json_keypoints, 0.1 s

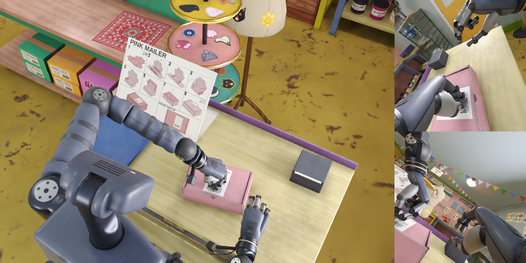R 484 -182 1002, 84 21 -50, 48 14 86, 18, tips 15 30 124, 24 63 125, 6 63 125, -10 40 66, -21 39 59. L 502 -18 942, -2 2 -100, -58 82 3, 0, tips 14 -43 123, 23 -48 125, 6 -50 124, -10 -44 54, -23 -42 50. Base. Camera -199 -405 2190, 54 35 -76, 56 -83 1
{"right": {"points": [383.4, -207.3, 1062.0, 474.8, -184.4, 985.3, 493.1, -179.1, 1018.3], "thumb": [14.8, 29.9, 124.1], "index": [24.0, 63.1, 125.0], "middle": [6.2, 62.9, 125.5], "ring": [-9.7, 40.0, 65.7], "little": [-21.0, 39.2, 59.5]}, "left": {"points": [503.5, -20.1, 1061.5, 495.8, -9.3, 941.8, 507.3, -25.7, 941.2], "thumb": [14.5, -43.2, 123.3], "index": [23.4, -47.9, 124.7], "middle": [5.6, -49.5, 124.2], "ring": [-9.9, -43.7, 54.2], "little": [-22.8, -42.5, 49.6]}, "base": [0.0, 0.0, 0.000]}

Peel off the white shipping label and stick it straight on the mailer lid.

{"right": {"points": [385.2, -207.3, 1061.2, 476.5, -184.3, 984.4, 494.9, -179.1, 1017.2], "thumb": [15.0, 29.9, 124.0], "index": [24.0, 62.5, 125.0], "middle": [6.2, 62.8, 125.5], "ring": [-9.8, 39.9, 65.7], "little": [-21.6, 39.2, 59.8]}, "left": {"points": [505.3, -19.2, 1055.4, 496.9, -7.8, 935.8, 508.4, -24.1, 935.2], "thumb": [16.0, -47.8, 121.3], "index": [23.9, -47.5, 124.7], "middle": [5.5, -50.2, 124.7], "ring": [-9.9, -42.1, 58.4], "little": [-21.7, -40.9, 53.2]}}
